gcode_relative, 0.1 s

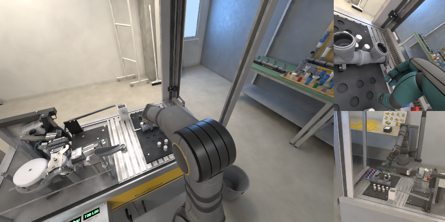R 465 -71 89, 0 -1 -100, 57 -82 1, 26, tips 13 20 104, 18 58 105, 3 59 105. Base. Camera 16 122 620, 69 -33 -65, -43 -90 0

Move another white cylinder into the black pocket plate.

G91 G1 X-7.2 Y0.7 Z-11.6 A0.0 B0.0 C0.0 S25.8
